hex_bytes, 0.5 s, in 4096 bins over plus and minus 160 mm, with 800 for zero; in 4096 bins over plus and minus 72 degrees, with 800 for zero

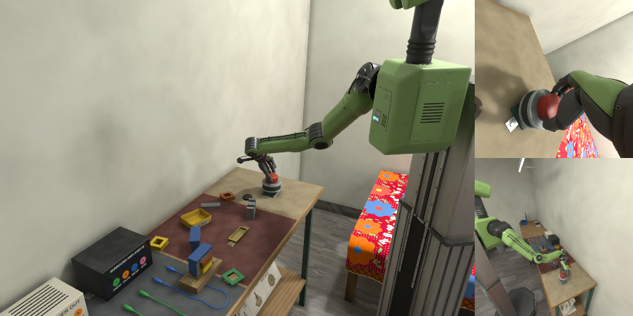R 151 731 1466, 44 89 -11, 19 3 98, 53, tips 15 12 124, 24 80 125, 6 79 125, -10 43 56. Camera 816, 0 40 92, 100 1 0

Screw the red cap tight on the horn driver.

8068038028C57C99689BF7FC8127FF800800800800800800800800800
